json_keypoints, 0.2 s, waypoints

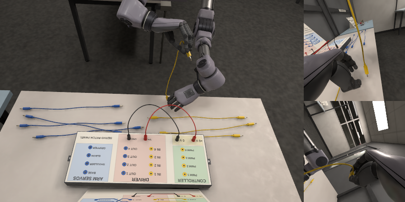R 711 25 390, 51 53 -68, -17 83 53, 1, tips 15 37 124, 21 59 125, 5 49 123, -11 50 122, -29 51 109. L 672 31 49, -22 -27 -94, -52 85 -12, 31, tips 15 -24 124, 23 -70 125, 5 -70 125, -13 -70 122, -33 -71 110. Base. Camera 1286 -105 839, -61 3 -79, -1 100 4
{"right": {"points": [650.4, -38.2, 471.4, 713.2, 16.4, 384.3, 709.6, 34.2, 395.5], "thumb": [15.0, 37.4, 124.5], "index": [21.5, 58.9, 125.4], "middle": [5.0, 48.7, 123.0], "ring": [-11.0, 49.5, 121.5], "little": [-28.9, 51.2, 109.0]}, "left": {"points": [699.0, 63.1, 161.2, 659.2, 52.3, 45.7, 685.7, 9.1, 51.8], "thumb": [14.9, -23.8, 124.1], "index": [22.5, -69.7, 125.5], "middle": [5.0, -69.9, 125.3], "ring": [-12.9, -70.3, 121.7], "little": [-33.1, -70.9, 109.6]}, "base": [0.0, 0.0, 0.000]}

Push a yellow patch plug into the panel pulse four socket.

{"right": {"points": [650.6, -38.3, 471.7, 713.2, 16.9, 385.0, 709.9, 33.6, 395.5], "thumb": [18.0, 48.1, 121.2], "index": [20.5, 48.0, 121.4], "middle": [5.0, 49.3, 123.3], "ring": [-11.1, 49.5, 121.5], "little": [-29.1, 51.1, 109.0]}, "left": {"points": [691.9, 46.1, 157.2, 652.0, 33.9, 41.9, 678.0, -9.3, 48.6], "thumb": [14.9, -23.7, 124.0], "index": [23.0, -70.1, 125.5], "middle": [5.0, -70.5, 125.3], "ring": [-13.2, -70.2, 121.7], "little": [-32.7, -70.8, 109.6]}}
